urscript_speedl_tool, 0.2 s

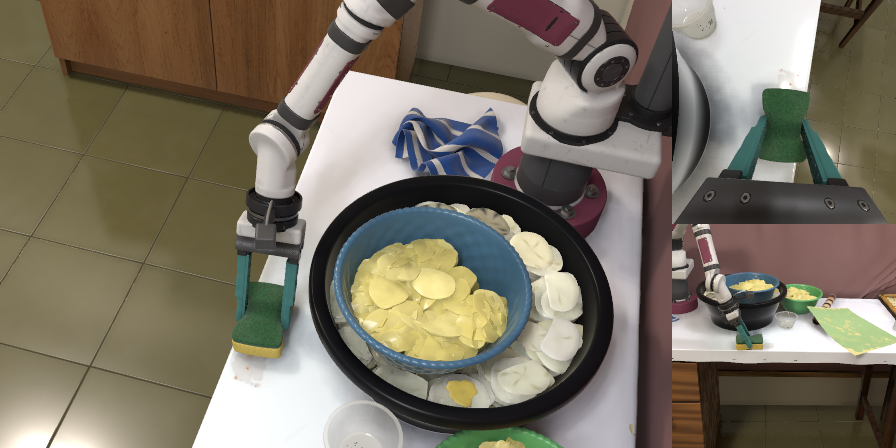R -58 922 620, -8 90 -43, -99 0 17, 47. Camera 944, 3 76 65, 100 -4 0

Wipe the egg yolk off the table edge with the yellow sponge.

speedl(in_tool([0.086, 0.008, 0.044, -0.02, 0.08, -0.01]), a=5)
rq_move(112)
